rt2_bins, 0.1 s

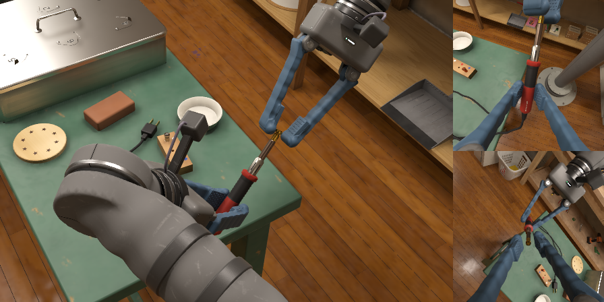R 551 98 1089, 31 65 -70, 79 23 57, 21. L 592 184 1002, -31 -63 -71, -90 44 0, 20. Camera 451 641 1627, 21 -65 -73, -94 -34 4

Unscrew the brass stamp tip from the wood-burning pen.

0 128 128 128 128 128 128 255 128 128 128 128 128 128 254
